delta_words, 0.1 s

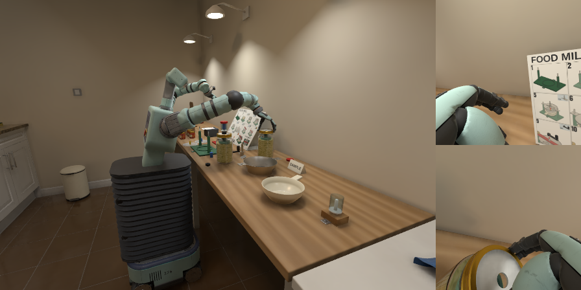R 296 234 1246, 0 100 1, 93 0 -36, 81, tips 11 -11 103, 18 86 105, 3 86 105. L -11 109 1681, 33 94 -11, -34 0 -94, 81, tips 13 10 103, 18 -89 104, 3 -90 105. Base. Camera 1210, -1 25 97, 100 2 0

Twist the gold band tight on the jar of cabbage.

R right 2 down 5 near 1 tipnear 1 cw 22 close 11t505542503i499477503m501484500 L right 1t500500500i500500500m500500500 B500500500
